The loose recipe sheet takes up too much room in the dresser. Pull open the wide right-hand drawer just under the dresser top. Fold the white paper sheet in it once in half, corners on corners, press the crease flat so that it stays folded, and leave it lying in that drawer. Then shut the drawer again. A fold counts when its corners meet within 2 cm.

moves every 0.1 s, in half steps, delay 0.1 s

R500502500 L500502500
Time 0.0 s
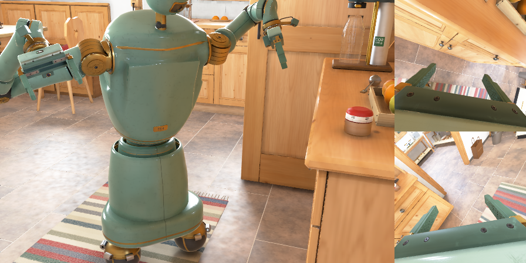C520 R414564495551554433414523454110e342584564 L583570612530586459477464409110e562535706

R500510500e503506491 L500510500e490492499
R501526499e510528484 L501526499501500501500e476492496
R501542496501500501500e515550478 L503540497e464500494
R501546496e515556478 L506548494501500501500e467508488
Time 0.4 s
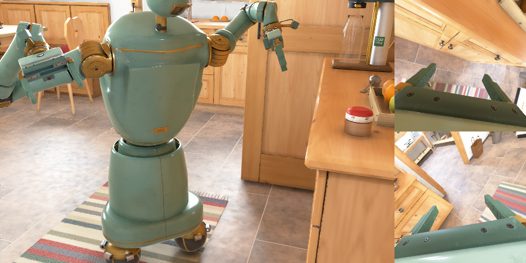C520 R415567495551554433414523454110e343587563 L583574612529587459477465409110e560535706

R500538503e512552481 L505548491504500501500e483516483
R497522506499500499500e510536487 L504534493e498516484
R499506504e505514491 L501516499501500501500e500508494
hold
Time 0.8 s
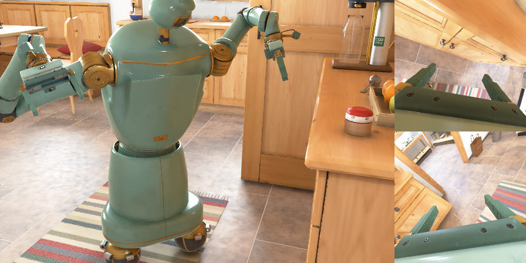C520 R415574495551554433414524454110e346599560 L584582610528588461477467409110e556538702

hold
R500504500500500500500
hold
R503504500 L500502500
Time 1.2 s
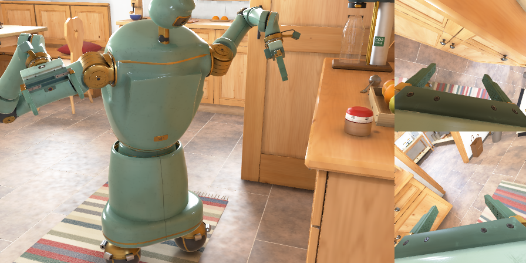C520 R414574495551554433414523454110e346599559 L584582610528588461477467408110e556538703

R514512497501498496500
R531524494505496491495
R551536487507494487500
R569544486510492484493
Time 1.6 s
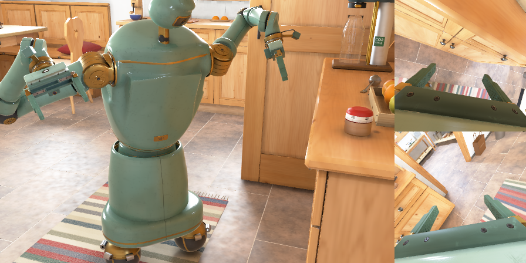C520 R421578493556553436417530453105e347600558 L584582610528588461477467408110e556538702

R582550487511490483500
R590552486511488483496
R593550489510486484500
R588544492508488486500
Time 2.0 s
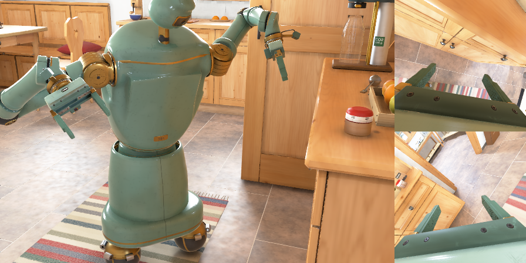C520 R437587490565551444424541449097e348599554 L584582610528588461477467408110e556538702

R572534497507490490500
R558526500505492491500e502444469
R551522499504492493500e505442469
R552522500504492493495e520486464
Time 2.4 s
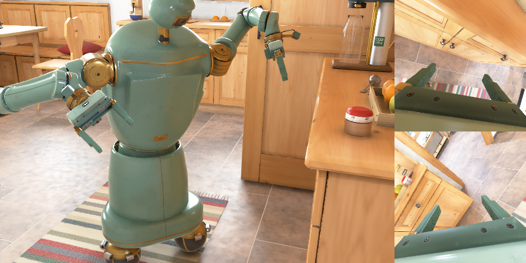C520 R454594489573549453432550446097e350587545 L584582610528588461477467408110e556538702

R562524501504492493500e544546456
R572524502504490493497
R584524505506488494500
R595526508506488494497
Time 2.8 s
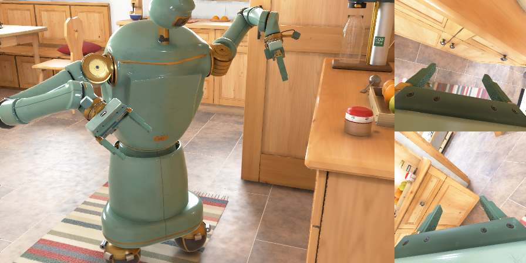C520 R466599489578547458437554444089e358596538 L584582610528588461477467408110e556538702

R604526513504486496500
R604522516504486496500
R604518519503486494500
R602518520501484496495
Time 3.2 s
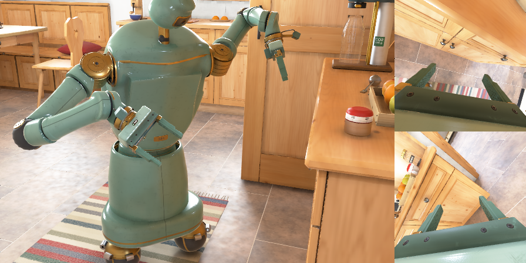C520 R492604491584545470446559439086e382611526 L584582610528588461477467408110e556538702

R602516523501484499500
R600514526501486499500
R600512529500486497500
R600510531500486497495
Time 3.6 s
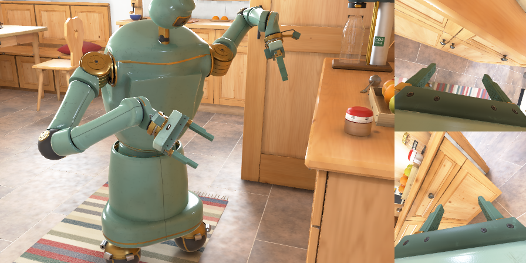C520 R514607496587544480455560434081e402616522 L584582610528588461477467408110e556538702

R600510534499486499500
R597508537499484499500
R596508539497484500500
R596508541496486499495
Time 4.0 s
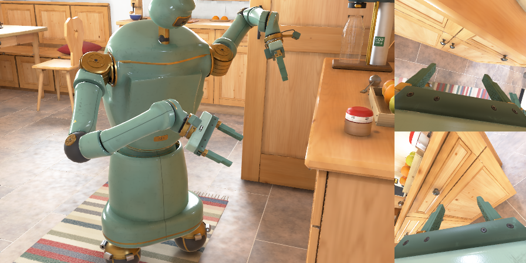C520 R533608503589544489462560429076e417616521 L584582610528588461477467408110e556538702

R594508543494486500500
R593508544494484500497
R593508547493484502500
R590510550492484500500
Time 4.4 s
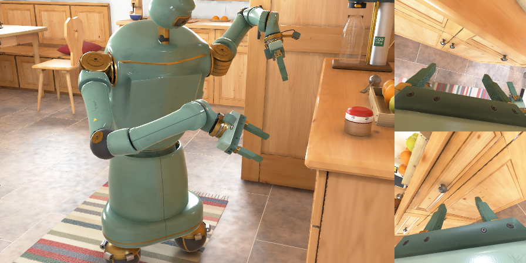C520 R556610514589545499471556422068e440613524 L584582610528588461477467408110e556538702

R585510547492486500500
R576510542492488500497
R559508534492490500500
R539504523494492500500
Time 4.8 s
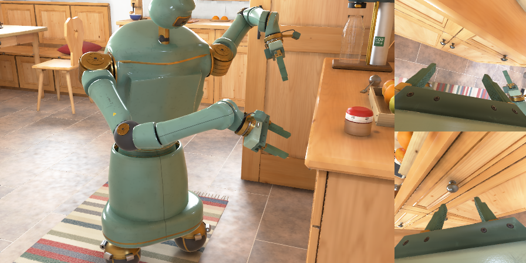C520 R573612523589546505479550416065e455609529 L584582610528588461477467408110e556538702

R520504511
R507502504
hold
hold
R507502498
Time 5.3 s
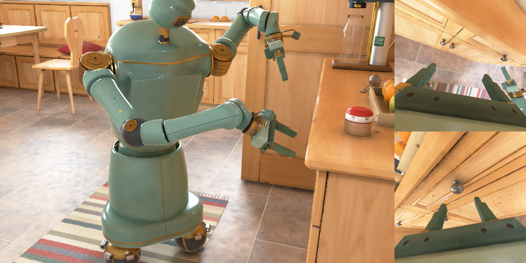C520 R576612524589546506481550415065e458608530 L584582610528588461477467408110e556538702

R517502497
R531500496
R539500493500502500497
R545502493
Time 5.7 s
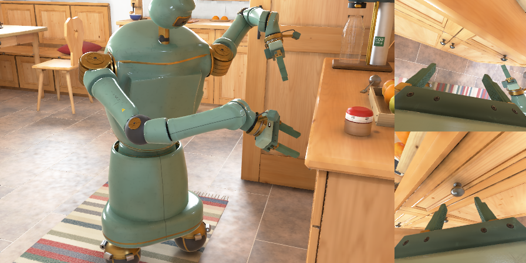C520 R580612523589546506481550415065e461606532 L584582610528588461477467408110e556538702

R544504495500502500496
R538508498
R528508499
R518508501
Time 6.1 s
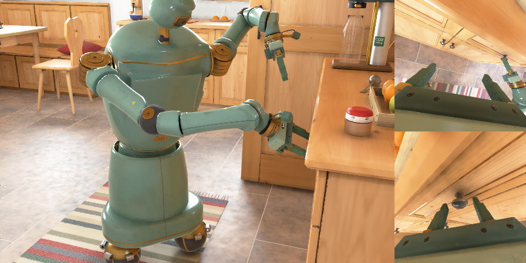C520 R590613523589546506480550416058e472598539 L584582610528588461477467408110e556538702

R511506500
hold
R501502501500500500497
R501502501499500499497
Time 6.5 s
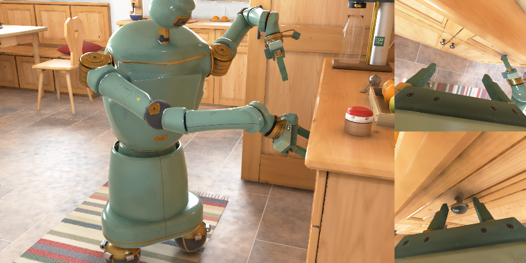C520 R592614522589546506480550416058e474597541 L584582610528588461477467408110e556538702

R500502500499500499460
R499502501500500500460
R499500499500500500490
R499500499500500500490
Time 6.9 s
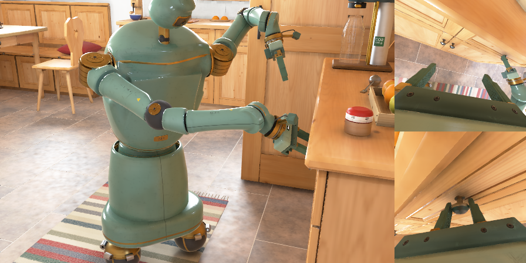C520 R592614523589545506480550416038e474597541 L584582610528588461477467408110e556538702

R499500499500500500490
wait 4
R493500502
R482500505
R461500512
